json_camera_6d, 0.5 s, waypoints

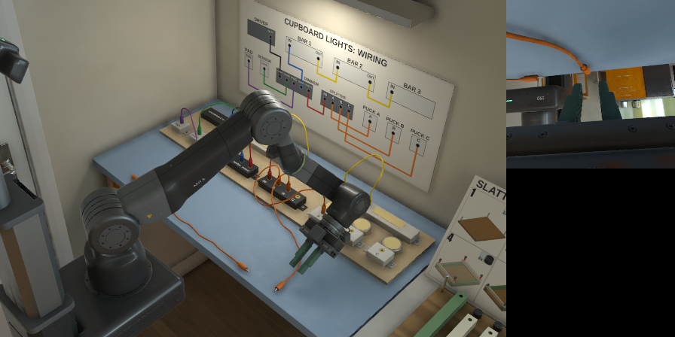R 118 255 1596, -64 76 -8, 64 48 -60, 21. Camera 1233, 1 -79 -61
{"arm": {"position": [0.118, 0.255, 1.596], "rotation": [0.419, 0.438, 0.796, 0.640, 0.479, -0.601], "gripper": 0.021}}

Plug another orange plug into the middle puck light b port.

{"arm": {"position": [0.079, 0.289, 1.597], "rotation": [0.349, 0.397, 0.849, 0.760, 0.410, -0.504], "gripper": 0.021}}
